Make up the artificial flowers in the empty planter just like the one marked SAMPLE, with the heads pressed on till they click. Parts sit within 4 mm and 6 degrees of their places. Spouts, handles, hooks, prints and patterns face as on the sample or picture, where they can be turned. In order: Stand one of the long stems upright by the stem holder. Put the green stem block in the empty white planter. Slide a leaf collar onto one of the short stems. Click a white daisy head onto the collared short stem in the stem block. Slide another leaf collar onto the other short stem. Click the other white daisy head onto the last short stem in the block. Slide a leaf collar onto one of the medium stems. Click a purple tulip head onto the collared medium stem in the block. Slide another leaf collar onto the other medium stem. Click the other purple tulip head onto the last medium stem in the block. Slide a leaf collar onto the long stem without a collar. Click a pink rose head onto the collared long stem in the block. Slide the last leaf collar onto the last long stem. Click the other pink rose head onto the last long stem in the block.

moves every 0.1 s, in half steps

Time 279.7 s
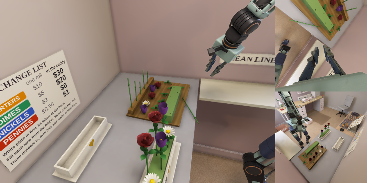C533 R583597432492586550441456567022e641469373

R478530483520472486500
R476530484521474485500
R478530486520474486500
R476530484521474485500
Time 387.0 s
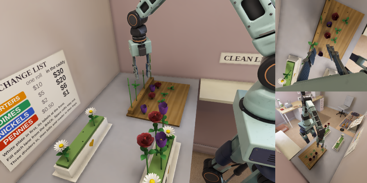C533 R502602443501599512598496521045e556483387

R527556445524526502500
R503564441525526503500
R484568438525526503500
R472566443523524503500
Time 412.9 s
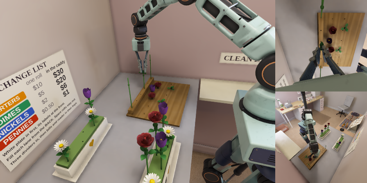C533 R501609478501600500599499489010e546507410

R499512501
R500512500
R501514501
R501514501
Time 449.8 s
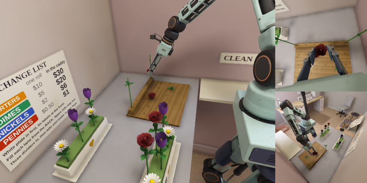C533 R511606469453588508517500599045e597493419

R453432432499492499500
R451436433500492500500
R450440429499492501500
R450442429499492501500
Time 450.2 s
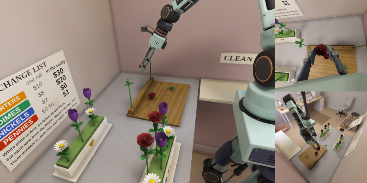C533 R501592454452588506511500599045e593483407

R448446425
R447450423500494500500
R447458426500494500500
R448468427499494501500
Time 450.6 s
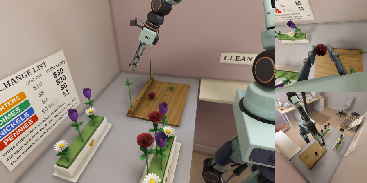C533 R489582438452588504507500600045e588477397

R457490439499494501500
R469512457
R483524477
R494524491
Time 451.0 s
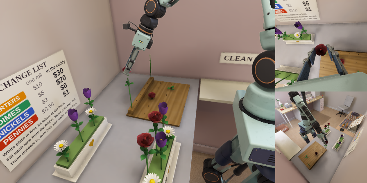C533 R483584430452588502505500600045e584477394

R500512500
hold
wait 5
R500502503
R497504506503500500500
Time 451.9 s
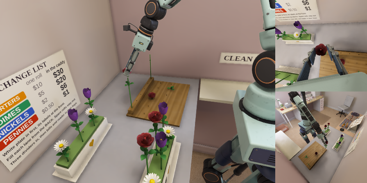C533 R483585430452588502505500600045e584477396

R497506508504500499500
R497506508
R497506508503500500500
R497506506
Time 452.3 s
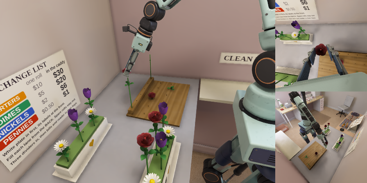C533 R483587432452588504505498600045e582478396

R499508501
R499506501501500499500
R500506503
R500508503
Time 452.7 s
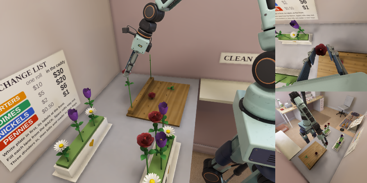C533 R482588433453588505505497600045e581478397

R500512500
R500512497
R501510496
R503510494
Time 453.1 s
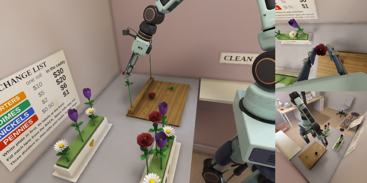C533 R482590432453588505505497600045e581479397

R503512494
R503512494
R503512494
R504514493
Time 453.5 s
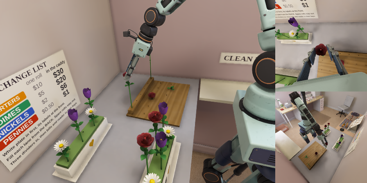C533 R483592431452588505505496600045e581479397

R503516494
hold
hold
R501492499499500499500
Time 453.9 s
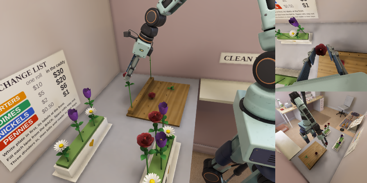C533 R483592431452587506505496600045e581479397

R500466500500500500500
R496440501
R492428500
R463424500500498500500
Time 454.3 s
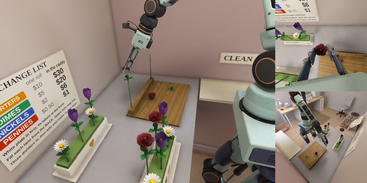C533 R482581431452587506505496600045e584476392

R434426501
R415434496500498500500
R407444491
R401450482500498503500
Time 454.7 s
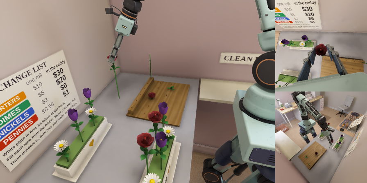C533 R465566431452588505503496600045e575478393

R401454474500496503500
R403458464
R404462454501498501500
R409466441501496501500
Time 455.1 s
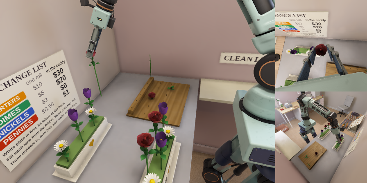C533 R444557423452588504501496600045e561484394

R416470431
R426476419500496503500e446522480
R436482412e454518476
R449488405500496503500
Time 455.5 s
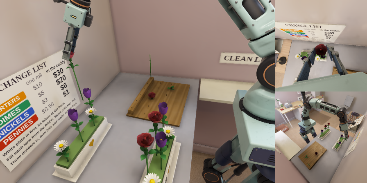C533 R427552407451587503499496600045e548490389

R459496395
R473504392501496501500
R483512391
R494524394499498501500
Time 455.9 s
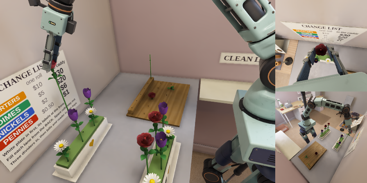C533 R420552384451587502496495600045e542490380

R502536397499496501500
R509552407
R512562421
R510572448499498499500
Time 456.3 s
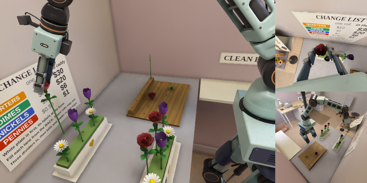C533 R421563363450587501494495600045e542488372

R504568476
R503554494
R501534499
R501514499
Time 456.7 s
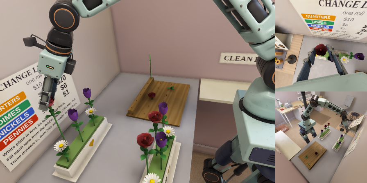C533 R422575360450587500494496600045e540489372

hold
hold
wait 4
R499502501
R499506501501500499500
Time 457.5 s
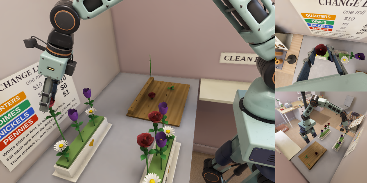C533 R422575360451587500494496600045e540489372

R499508501
R499508501
R500510503
R501510501499500499500
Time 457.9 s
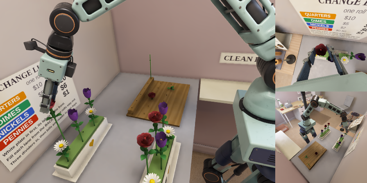C533 R422577361451587501493496600045e539490372

R500510500
R500510500
R500512500
R500514500
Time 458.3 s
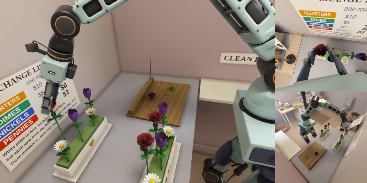C533 R422579361451587500493496600045e539490372

R500516500
R499518501
R500522503
R501524501
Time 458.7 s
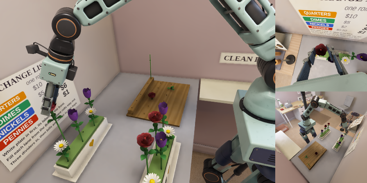C533 R422580361451587500493496600045e538491372

R501524501
R500524500e493510507
R499526501
R500526503
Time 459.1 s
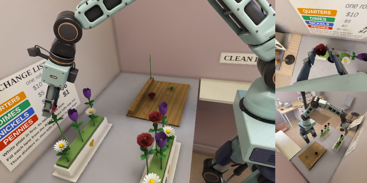C533 R422582361451587500494496600045e538492373

R500524500
R500524500
R501526499
R501526499
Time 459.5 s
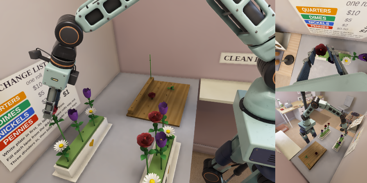C533 R421584361451587500494496600045e537492373

R501526499
R503526497
R503526497
R503524500
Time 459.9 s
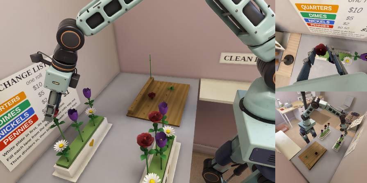C533 R422586360451587500494496600045e537493372

R501524501
R501524501
hold
hold
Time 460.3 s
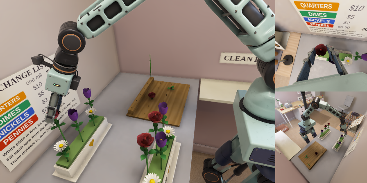C533 R422588360451587500493496600045e536493372

R501510501501500496500
R501504501
R500502500501500496500
R500502500500500497510
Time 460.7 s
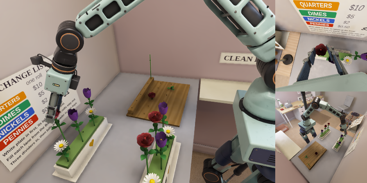C533 R422588360452588501493496600045e536493372

hold
hold
hold
hold
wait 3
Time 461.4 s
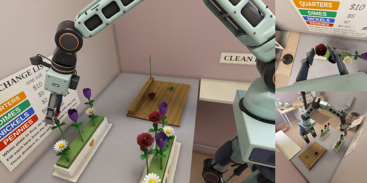C533 R422588360453588500493496600055e536493372

R500484500
R501466501
R508448509
R520444520501498499464
